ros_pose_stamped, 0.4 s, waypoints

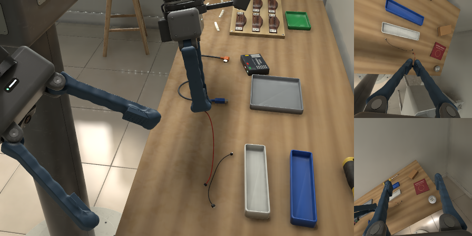R 417 -516 288, 85 -7 -52, -25 -92 -29, 124. L 469 -247 196, 24 -27 -93, 8 -95 30, 4. Camera 545 -831 607, -16 78 -60, 98 20 0
right_pose: {position: {x: 0.4166, y: -0.5157, z: 0.2875}, orientation: {x: -0.852, y: 0.183, z: -0.485, w: 0.065}}
right_gripper: {position: 0.1240}
left_pose: {position: {x: 0.4692, y: -0.2471, z: 0.1957}, orientation: {x: 0.981, y: 0.057, z: 0.114, w: 0.146}}
left_gripper: {position: 0.0035}

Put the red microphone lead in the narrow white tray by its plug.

right_pose: {position: {x: 0.4166, y: -0.5157, z: 0.2875}, orientation: {x: -0.852, y: 0.183, z: -0.485, w: 0.066}}
left_pose: {position: {x: 0.5656, y: -0.2796, z: 0.1897}, orientation: {x: 0.979, y: -0.019, z: 0.153, w: 0.133}}
left_gripper: {position: 0.0047}
